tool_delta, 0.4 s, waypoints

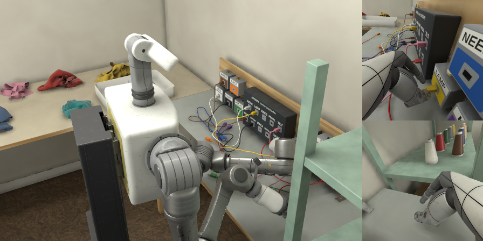R 337 994 1039, 58 71 40, 56 0 -83, 12, tips 15 31 134, 17 71 135, 7 47 80, -11 43 71. L 420 1033 1406, 53 78 35, 52 3 -86, 10, tips 16 -32 133, 17 -68 135, 7 -49 69, -11 -46 62. Base. Camera 1916, -2 52 86, 100 4 0

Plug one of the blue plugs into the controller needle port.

R500500499500500500501t500500499i500500501m500500500r500500499 L480465437484499519502t500502501i500498500m499501511r500503509 B500500500
